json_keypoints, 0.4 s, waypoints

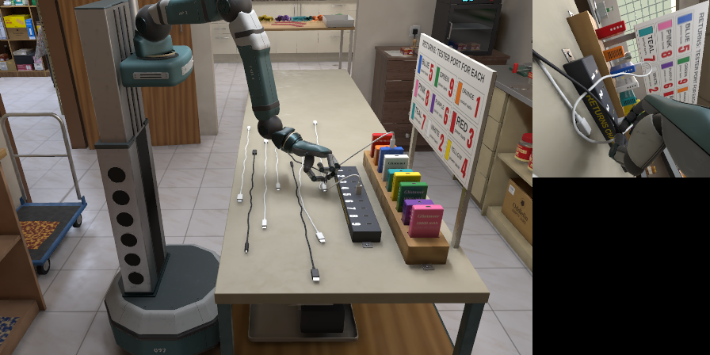R 600 -360 48, 27 -56 -78, 92 -9 38, 0, tips 18 35 106, 19 56 108, 6 44 67. Base. Camera 452 -1497 639, -2 89 -45, 100 2 -1
{"arm": {"points": [568.0, -293.1, 142.1, 590.7, -359.5, 44.3, 609.2, -361.3, 51.8], "thumb": [18.1, 35.3, 106.0], "index": [18.5, 56.2, 107.8], "middle": [6.4, 43.7, 67.2]}, "base": [0.0, 0.0, 0.000]}

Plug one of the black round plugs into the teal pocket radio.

{"arm": {"points": [590.2, -289.1, 135.5, 619.0, -353.1, 37.6, 637.0, -355.0, 46.2], "thumb": [17.8, 36.8, 105.1], "index": [18.8, 53.7, 106.6], "middle": [6.3, 43.8, 67.1]}}
